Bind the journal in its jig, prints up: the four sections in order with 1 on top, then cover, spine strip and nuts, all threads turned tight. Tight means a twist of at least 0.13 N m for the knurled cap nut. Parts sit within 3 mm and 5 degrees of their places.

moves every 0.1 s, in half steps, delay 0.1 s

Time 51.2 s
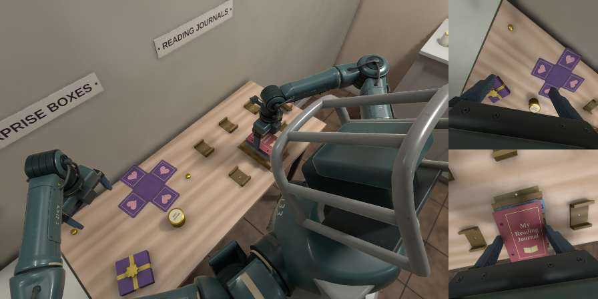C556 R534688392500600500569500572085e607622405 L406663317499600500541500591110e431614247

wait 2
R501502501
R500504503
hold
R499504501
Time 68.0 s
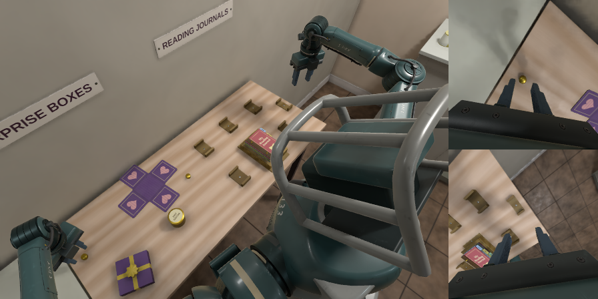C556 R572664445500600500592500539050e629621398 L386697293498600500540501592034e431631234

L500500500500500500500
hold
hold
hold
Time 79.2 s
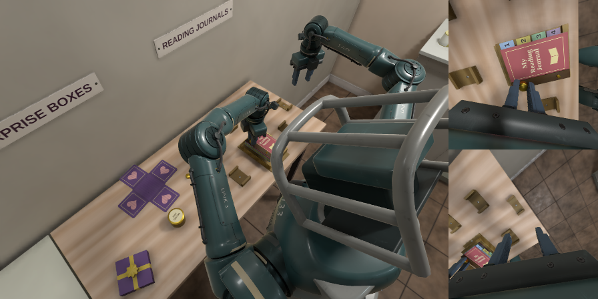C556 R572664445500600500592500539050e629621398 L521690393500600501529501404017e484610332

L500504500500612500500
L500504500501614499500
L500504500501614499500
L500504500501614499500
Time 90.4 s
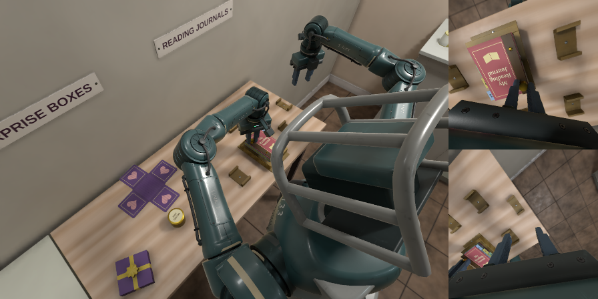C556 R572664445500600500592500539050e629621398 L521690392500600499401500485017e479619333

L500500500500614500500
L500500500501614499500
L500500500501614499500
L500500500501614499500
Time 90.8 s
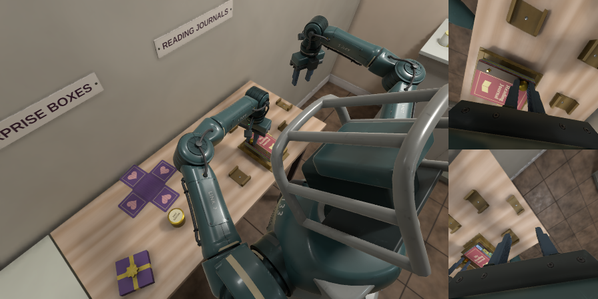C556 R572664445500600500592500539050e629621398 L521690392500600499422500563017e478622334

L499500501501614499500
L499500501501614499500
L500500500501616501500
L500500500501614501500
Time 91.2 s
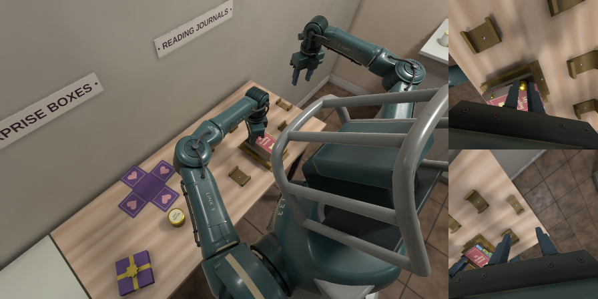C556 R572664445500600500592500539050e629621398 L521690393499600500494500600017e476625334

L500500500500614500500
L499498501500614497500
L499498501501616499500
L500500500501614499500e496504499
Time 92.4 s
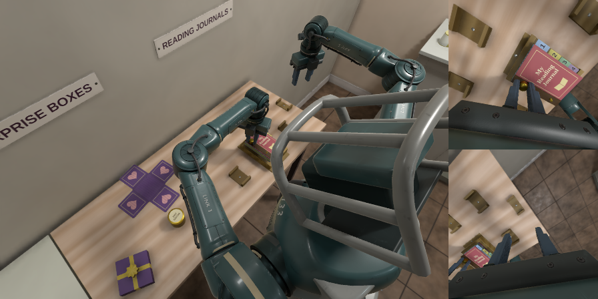C556 R572664446500600500592500539050e629621398 L521690393500600501590500457017e475630334

L500500500500454500510
L500500500500408500507
L500500500500386500500
L500498500499386499500
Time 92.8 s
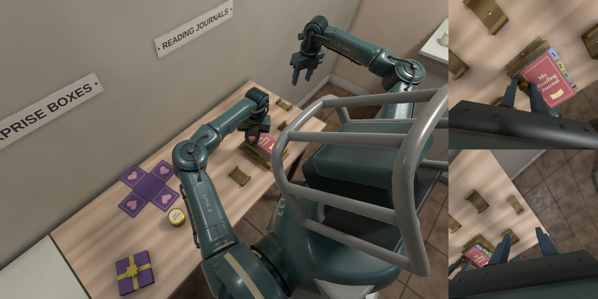C556 R572664445500600500592500539050e629621398 L521690393500600501600500498024e475629334

L500498500499386499500e504488501
L500500500499386501500
L500500500499386501500
L500500500499386499500
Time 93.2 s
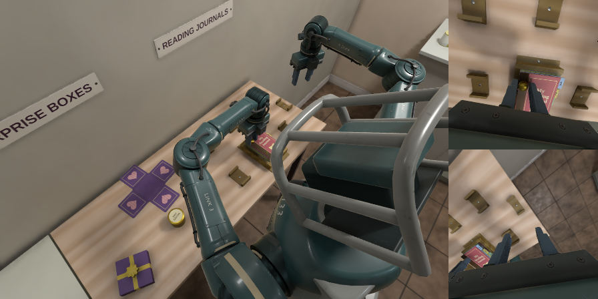C556 R572664445500600500592500539050e629621398 L521690393499600500569501572024e476627334

L499500499500384500500
L499500499499384501500
L500500500500386500500
L501500501500386500500e504486499
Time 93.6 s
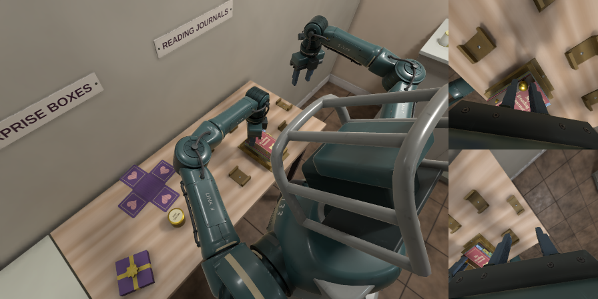C556 R572664445500600500592500539050e629621398 L521690392499600499493500600024e476626334

L500500500500384500500
L501500499499386499500
L501500499499386499500
L500500500499386501500
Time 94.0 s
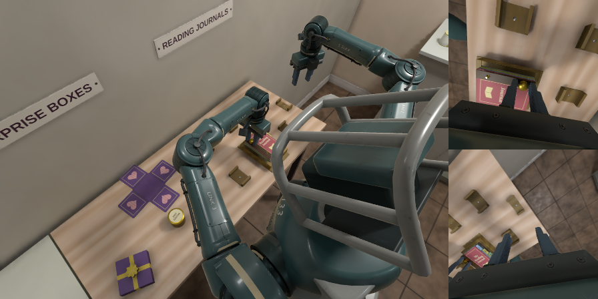C556 R572664445500600500592500539050e629621398 L521690392500600499421501562024e477623334

L501500501499386501500
L500500500499386501500
L500500500500386500500e507480499
L500500500500386500500
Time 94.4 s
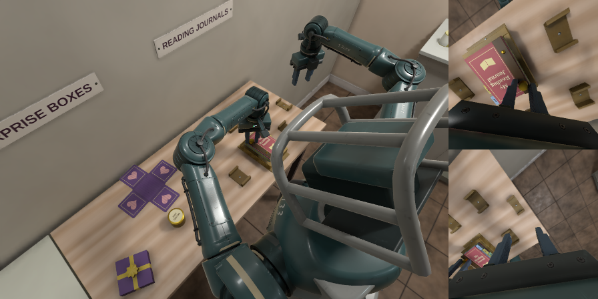C556 R572664445500600500592500539050e629621398 L521690392500600499401500483024e478621333

L500500500499386499500
L500500500499384499500
L500500500499384501500
L501500501499402501485
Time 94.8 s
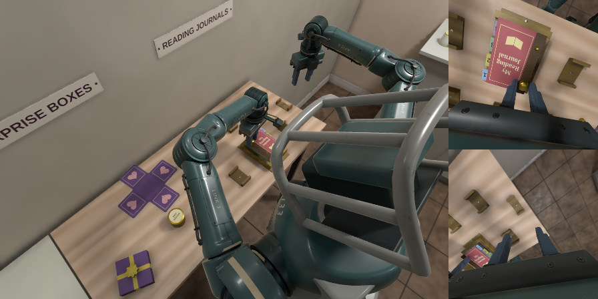C556 R572664445500600500592500539050e629621398 L521690393501600500446501416024e479617333

L501500501500478500500
L500500500500562500500
L499500499500606500500
L500500500501614499500
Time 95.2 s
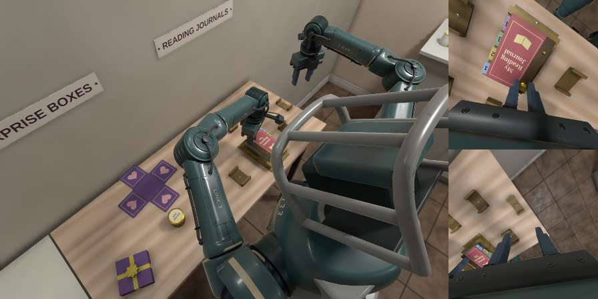C556 R572664445500600500592500539050e629621398 L521690393501600500445500416017e480616333

L500500500501614499500
L499500499501616499500
L500500500501614499500
L500500500500614500500
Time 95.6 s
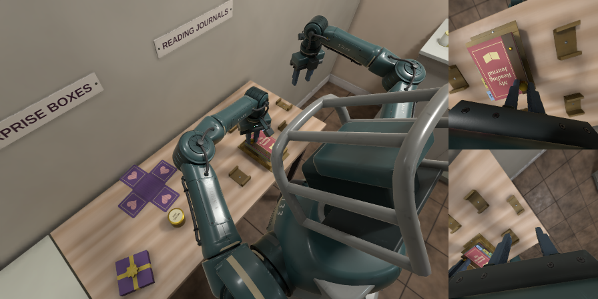C556 R572664446500600500592500539050e629621398 L521690392501600499401500485017e478620333

L500500500500614500500e500506500
L500500500501616499500
L500500500501616499500
L500500500501614499500
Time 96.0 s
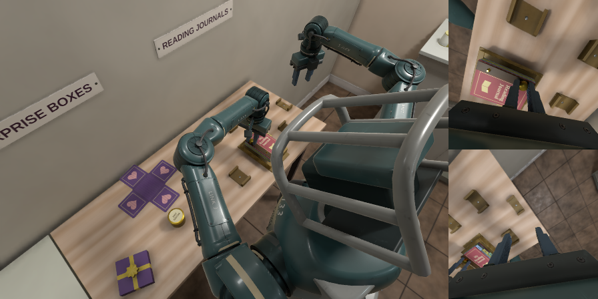C556 R572664445500600500592500539050e629621398 L521690392499600499422500563017e478622334

L500500500501614499500
L500500500501614499500
L500500500500616500500
L499500501500614500500
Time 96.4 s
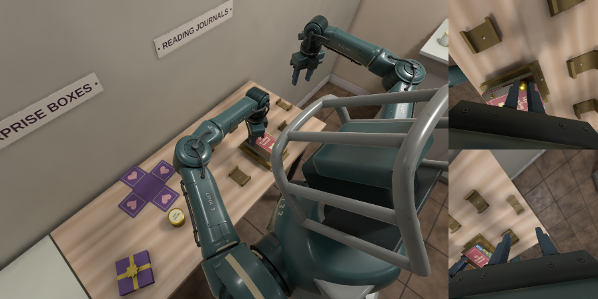C556 R572664445500600500592500539050e629621398 L521690393499600500494500600017e476625334

L499500501500614500500
L500500500501614499500
L500500500501616499500
L500500500500616500500
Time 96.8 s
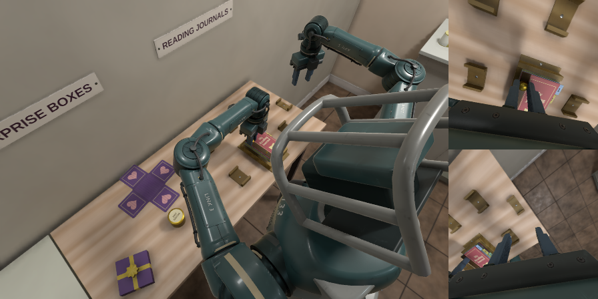C556 R572664445500600500592500539050e629621398 L521690393499600501570500571017e476627334

L500500500500614500500
L500500500500614500500
L499500499501614499500
L499500499501606499500
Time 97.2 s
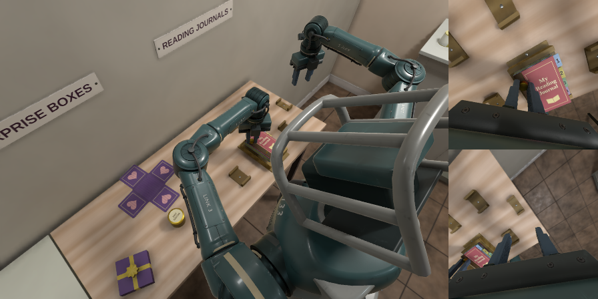C556 R572664445500600500592500539050e629621398 L521690393500600501600500496017e475629334

L500500500500568500500
hold
L500500500500504500500
hold
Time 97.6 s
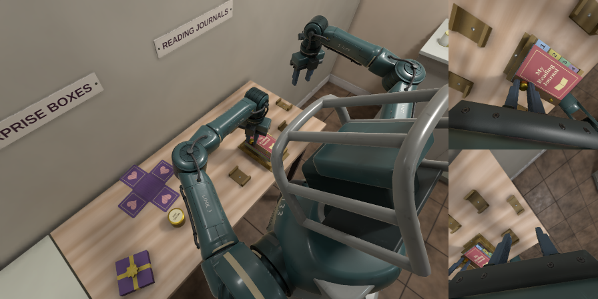C556 R572664445500600500592500539050e629621398 L521690393500600501590500457017e474631334

L500500500500494500510
L500500500499454501507e504486499
L500500500499412501500
L500500500500390500500
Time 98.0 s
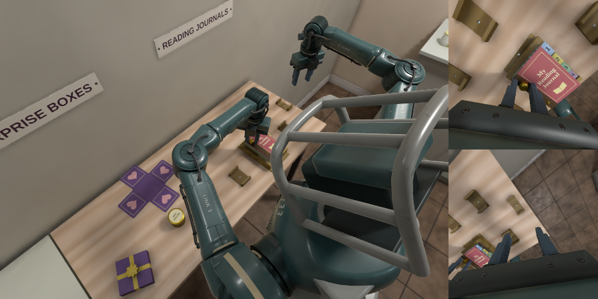C556 R572664445500600500592500539050e629621398 L521691393500600501597501478024e475630334

L500500500500386500500
L499500501499384499500
L500500500499386499500
L500500500500386500500
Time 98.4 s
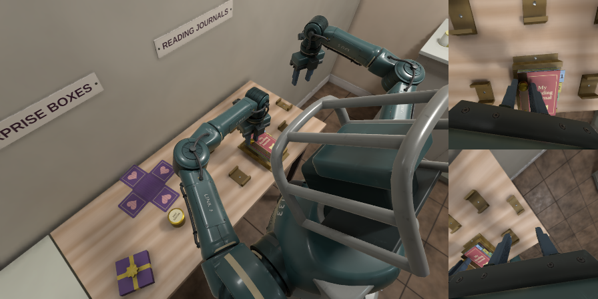C556 R572664445500600500592500539050e629621398 L521691393500600501582500557024e475628334

L500500500499386501500
L500500500499384501500
L500500500500384500500
L500500500500386500500
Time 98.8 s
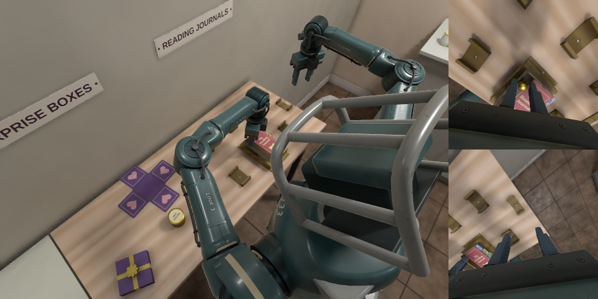C556 R572664446500600500592500539050e629621398 L521691393499600500513500599024e476626334

L499500499499386499500
L501500499499386499500
L500500500499386501500
L501500499499386501500
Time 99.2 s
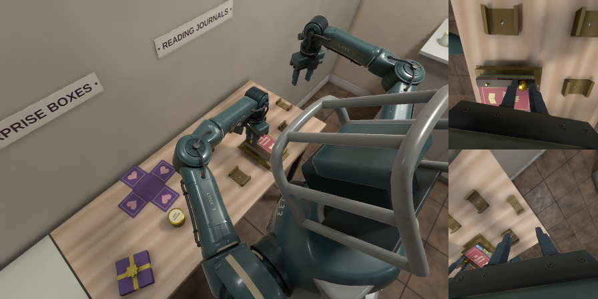C556 R572664445500600500592500539050e629621398 L521691392500600499436500577024e477624334

L500500500500386500500
L500498500500384500500
L500500500499384501500
L503500500499386499500
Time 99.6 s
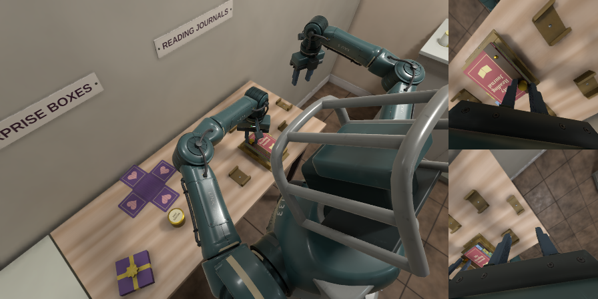C556 R572664445500600500592500539050e629621398 L521690392500600499400500504024e477622333

L501500501500386500500e507480499
L500500500499386501500
L500500500499386501500
L499500501500386500500
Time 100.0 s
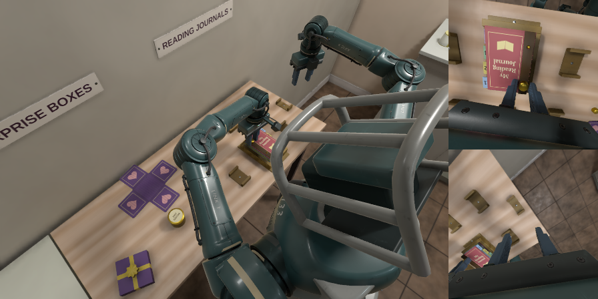C556 R572664445500600500592500539050e629621398 L521691392500600500430500429024e479618333

L500500500500400500485
L501500499500478500500
L500500500500562500500
L500500500500606500500
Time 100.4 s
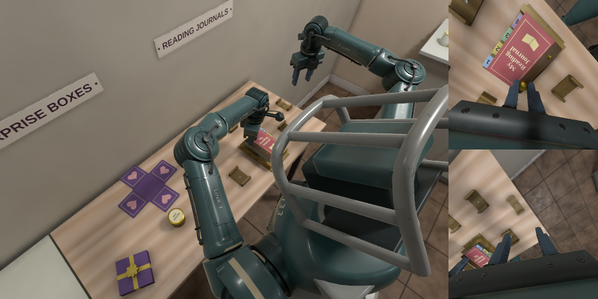C556 R572664445500600500592500539050e629621398 L521690392500600500462500407018e480615333

L500500500500614500500
L500500500501614499500
L497500500501614499500
L497500500500614500500
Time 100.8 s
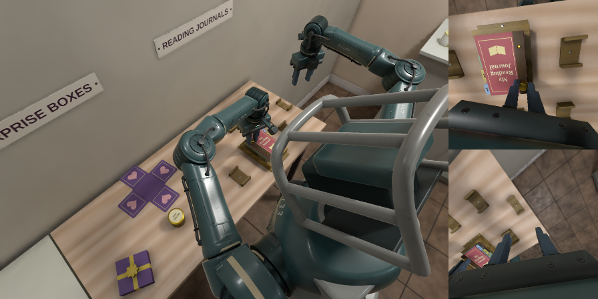C556 R572664445500600500592500539050e629621398 L521690392500600500406500465017e478620333

L500500500500614500500e499510501
L500500500500616500500
L500500500501614499500
L500500500501614499500
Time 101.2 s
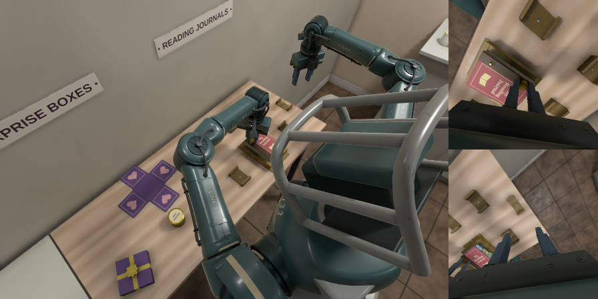C556 R572664445500600500592500539050e629621398 L521691392499600499411500545017e478622334

L500500500501614499500
L500500500501616499500
L499500501500614500500
L499500501500614500500
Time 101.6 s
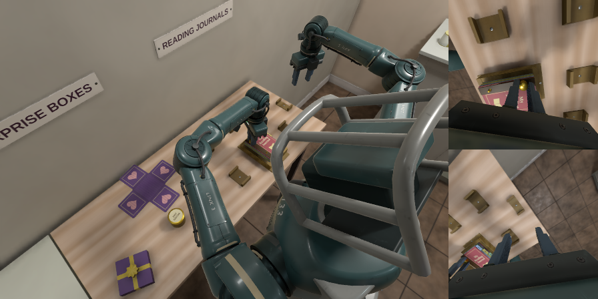C556 R572664445500600500592500539050e629621398 L521691392499600500474500596017e476625334

L499500501501616499500
L499500501501614499500
L499500501503614500500
L499500501503614500500
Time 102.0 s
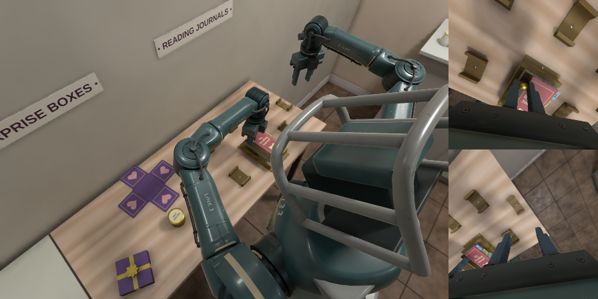C556 R572664445500600500592500539050e629621398 L521691392499600500554500584017e476628334

L499500501500614500500
L499500501500614500500e499500499
L499500501503614500500
L499500501503614500500
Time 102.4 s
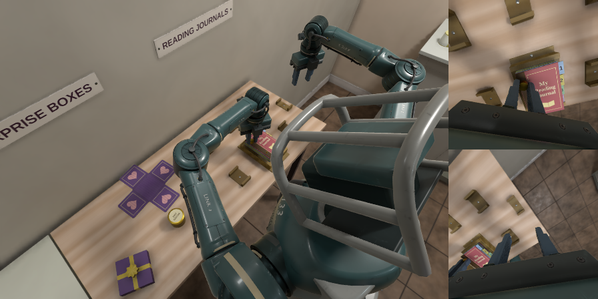C556 R572663445500600500592500539050e629621398 L521691392500600500599500517017e475629334

L500500500501608501500
L500500500500570500500
hold
L499500501500504500500
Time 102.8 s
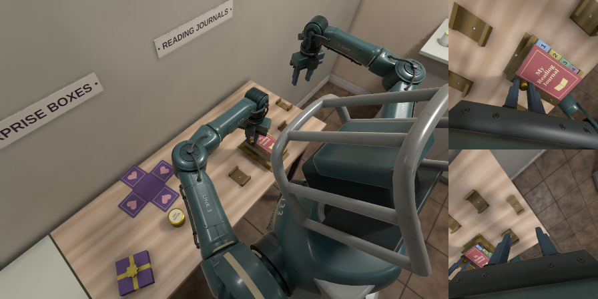C556 R572664445500600500592500539050e629621398 L521691393500600501590500457017e474630334

hold
hold
L500500500500456500510
L500500500499410501507
L500500500499392501500
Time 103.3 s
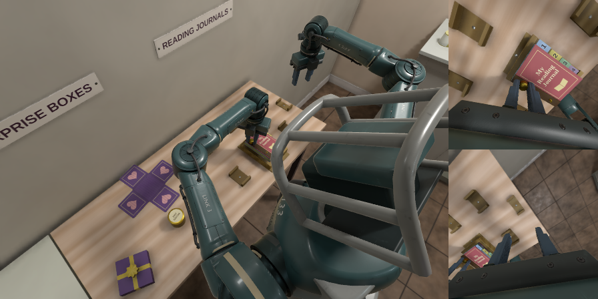C556 R572664445500600500592500539050e629621398 L521691393500600501594500467019e474630334

L500500500500392500500
L500500500500390500500
L500500500499390501500
L501500499499390501500
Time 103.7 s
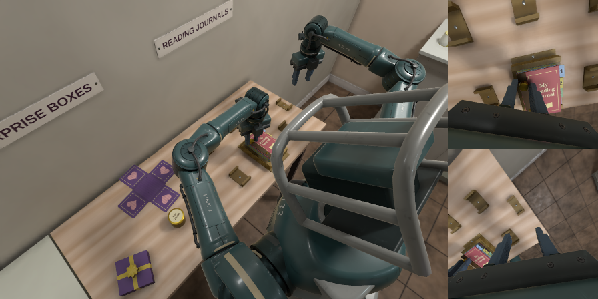C556 R572664445500600500592500539050e629621398 L521691393499600501590500544024e475629334

L500500500500390500500
L500500500500390500500
L500500500499390499500e504484499
L500500500499390499500
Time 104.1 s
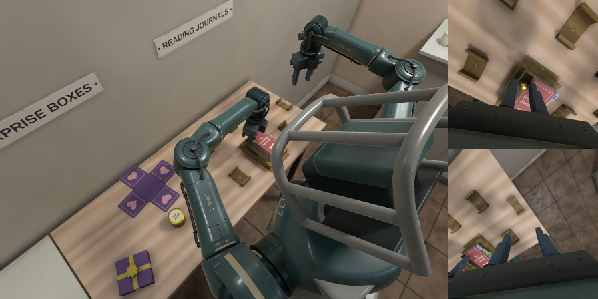C556 R572664445500600500592500539050e629621398 L521691393499600500531500595024e476627334

L500500500500390500500
L501500499500392500500
L501500499499390501500
L500500500499390501500
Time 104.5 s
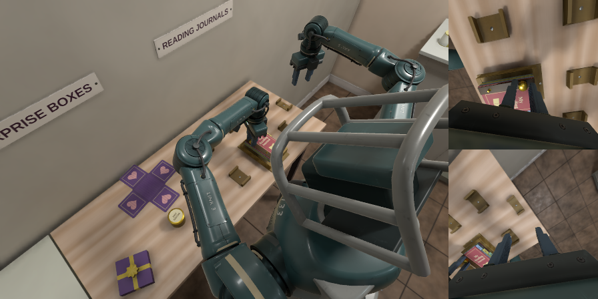C556 R572664445500600500592500539050e629621398 L521691392500600500454500589024e477624334

L500500500500390500500
L500500500500390500500
L500500500499392499500
L501500501497390500500
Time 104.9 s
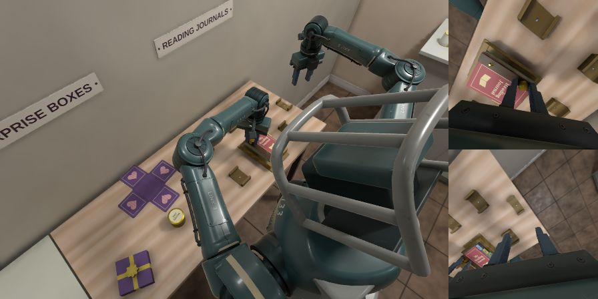C556 R572664445500600500592500539050e629621398 L521691392500600499404500529024e477622333

L501500501499390501500
L500500500499392501500
L500500500500392500500
L500500500500390500500
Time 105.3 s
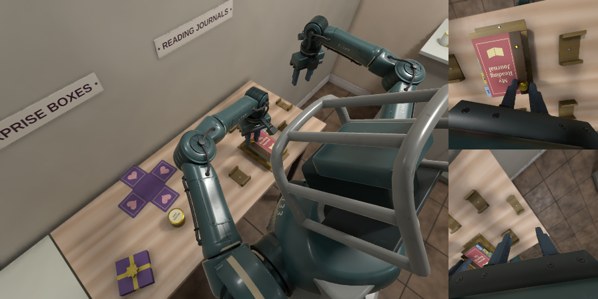C556 R572664445500600500592500539050e629621398 L521691393500600499412500452024e479619333

L500500500500390500500
L500500500500390500500
L500500500497390500500
L500500500497390500500
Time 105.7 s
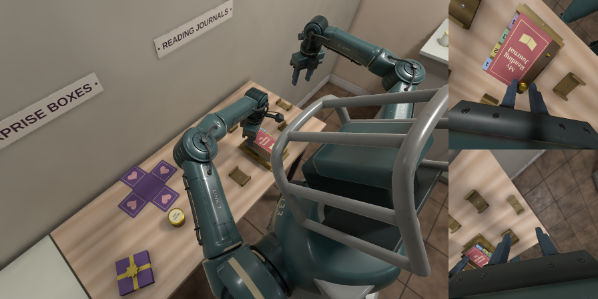C556 R572664445500600500592500539050e629621398 L521691393501600501474501404024e480616333

L500500500500406500485
L500498500500480500500
L500500500500560500500
L500500500500602500500e492512500
